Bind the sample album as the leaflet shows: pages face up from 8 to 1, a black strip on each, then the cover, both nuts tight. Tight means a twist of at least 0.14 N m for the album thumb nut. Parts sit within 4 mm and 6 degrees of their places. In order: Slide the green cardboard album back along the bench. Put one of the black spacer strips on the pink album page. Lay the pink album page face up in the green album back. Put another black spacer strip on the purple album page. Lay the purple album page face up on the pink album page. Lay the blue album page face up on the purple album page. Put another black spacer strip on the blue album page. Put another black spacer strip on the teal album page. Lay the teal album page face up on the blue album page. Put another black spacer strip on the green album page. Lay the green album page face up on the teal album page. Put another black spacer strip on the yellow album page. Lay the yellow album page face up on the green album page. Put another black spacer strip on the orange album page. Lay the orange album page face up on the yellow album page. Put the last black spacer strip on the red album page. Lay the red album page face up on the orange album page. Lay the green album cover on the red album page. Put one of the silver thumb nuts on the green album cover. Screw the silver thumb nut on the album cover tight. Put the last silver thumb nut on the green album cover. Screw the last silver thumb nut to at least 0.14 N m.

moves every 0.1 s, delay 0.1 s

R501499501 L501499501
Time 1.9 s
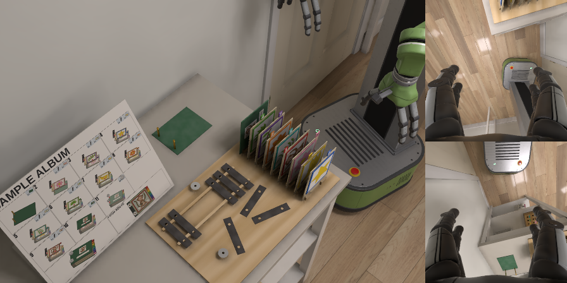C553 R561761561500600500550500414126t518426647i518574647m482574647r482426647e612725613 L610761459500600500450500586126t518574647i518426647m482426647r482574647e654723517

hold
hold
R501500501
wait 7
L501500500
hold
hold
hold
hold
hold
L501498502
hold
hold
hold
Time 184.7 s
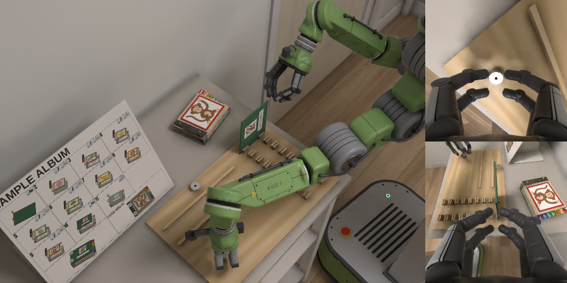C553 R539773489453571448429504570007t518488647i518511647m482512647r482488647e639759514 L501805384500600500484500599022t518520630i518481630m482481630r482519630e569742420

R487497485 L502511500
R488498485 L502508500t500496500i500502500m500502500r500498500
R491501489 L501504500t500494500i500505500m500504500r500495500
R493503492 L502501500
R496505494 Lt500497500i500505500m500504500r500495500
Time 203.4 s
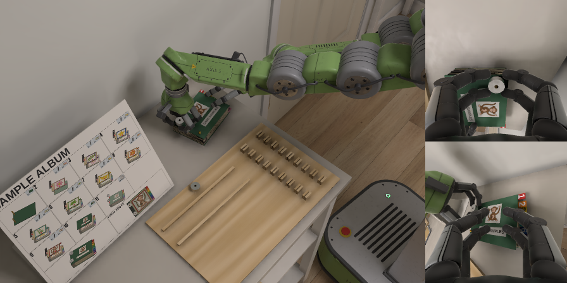C553 R495793506416554489528560575022t518481647i518519646m482519647r482481646e622739510 L469802487501600500409501541016t519516630i518484630m482484630r482517631e543729466

L501498500500443500500
L501499500500443500500
L501499500500443500500e500498500
L503500500500443500500
L501498500500443500500e500498500
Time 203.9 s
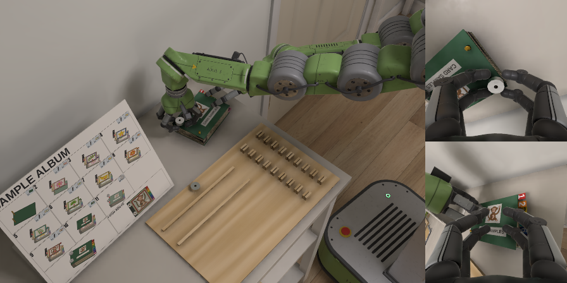C553 R495793506416554489528560575022t518481647i518519646m482519647r482481646e622739510 L469802487500600500411500454016t519516630i518484630m482484630r482516631e543728466

Re499497500 L502499500500444500500
Rm500517503 L501499500500444500500e499497500
L502499500500443500500
L502499500500443500500e499498500
L502499500500443500500e499497500
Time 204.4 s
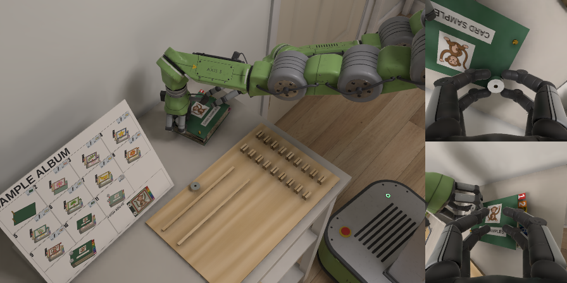C553 R495793506416554489528560575022t518481647i518519646m482519647r482481646e622739510 L469801487500600500503500400016t519516630i518484630m482484630r482516631e543728466

L501499500500443500500e499497500
L501499499500443500500
L501499500500443500500e499497500
Re499496500 L502499500500443500500
L502499500500443500500e500498500
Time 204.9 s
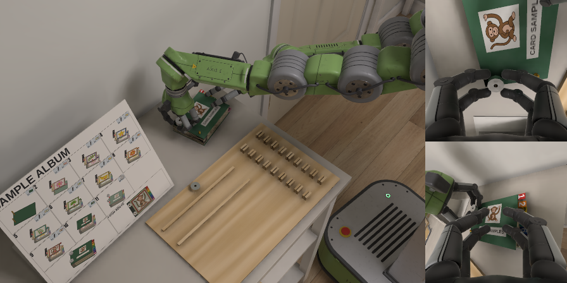C553 R495793506416554489528560575022t518481647i518519646m482519647r482481646e622739510 L469801487500600500586500449016t519516630i518484630m482484630r482516631e543727466

L502499499500444500500
L502500499500444500500e500499500
L501499500500443500500e499497500
Re499497500 L501499500500443500500
L502499500500443500500e498496501
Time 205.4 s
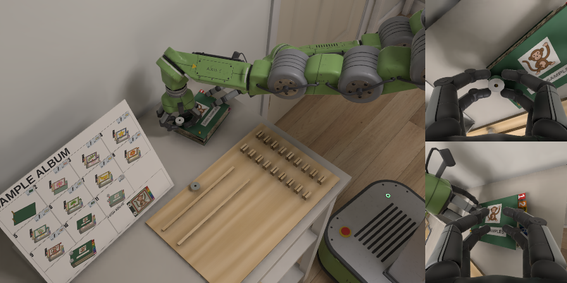C553 R495793506416554489528560575022t518481647i518519646m482519647r482481646e622739510 L469802487500600500589500546016t519516630i518484630m482484630r482516631e543726466

L502498500499443500500
L502500500499443500500
L501498500500444501500e499496500
L502499500500444500500e500499500
L502499500500447500500
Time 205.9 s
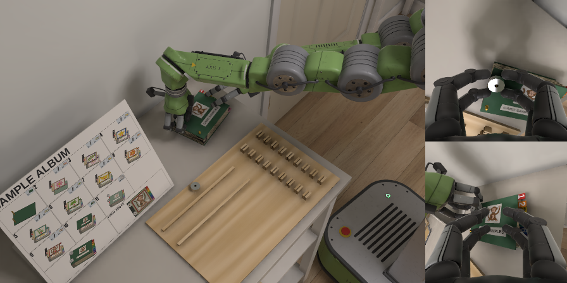C553 R495793506416554489528560575022t518481647i518519646m482519647r482481646e622738510 L469801487500600500508500600016t519516630i518484630m482484630r482516631e543725466

L502500500500465500500
hold
hold
Rm500517503 Lt500498500i500502500m500502500r500497500
Lt500496500i500505500m500505500r500495500
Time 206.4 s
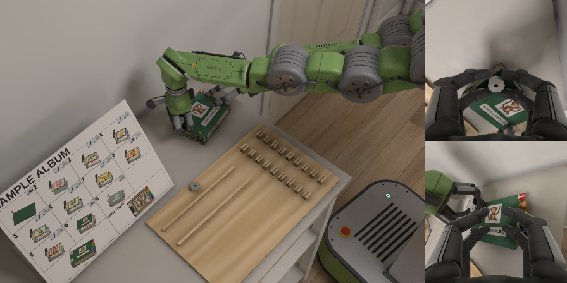C553 R495793506416554489528560575022t518481647i518519646m482519647r482481646e622739510 L469801487500600500468500595016t519516630i518484630m482484630r482516631e542724466

Lt500496500r500495500
Lt500496500i500505500m500505500r500495500
Lt500497500i500505500m500505500r500495500
Lt500497500i500505500m500505500r500495500
Lt500497500i500505500m500505500r500495500
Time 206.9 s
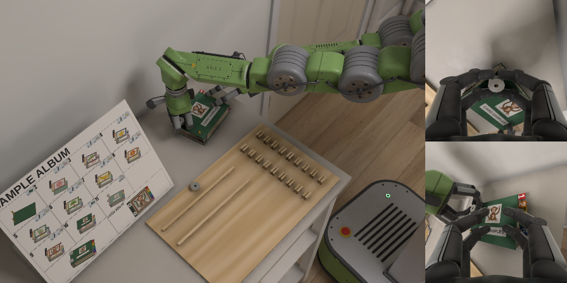C553 R495793506416554489528560575022t518481647i518519646m482519647r482481646e622739510 L469801487500600500468500595002t519509630i518491631m482492630r482508631e542724466

Lt500496500i500505500m500504500
Lt500501500i500501500m500501500r500498499
Lt500494495i500511492m500511492r500488491
Lt500487490i500520484m500521484r500479483
Lt500483486i500525477m500526477r500473476
Lt500485489i500522482m500524481r500476480
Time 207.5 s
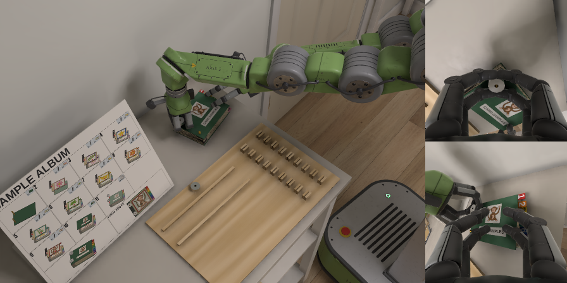C553 R495793506416554489528560575022t518481647i518519646m482519647r482481646e622739510 L469802487501600500468500595000t519506629i518496629m482494629r482505630e542724466

Lt499486490i500521483m500523482r500477481
Li500522483m500524482r500476481
Lm500524481
Lt500484488i500524480m500526479r500474478
Rm500518503 L502498500500503500500
L502498500500522500500
L502498499500543500500
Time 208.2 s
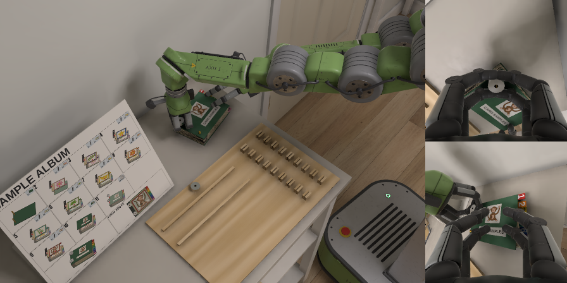C553 R495793506417554489528560575022t518481647i518519646m482519647r482481646e622739510 L469802487501600500472500596000t518505629i518497629m482495630r482504630e542724466

L502499500500555501500t501483487i500525479m500527477r500473477
L502499500500557501500
L502499500500557500500i500525478r500473476
L502499499500557500500t500487491i500520485m500521484r500480484
L502499499500557500500t499488491i500518486m500520485r500481485
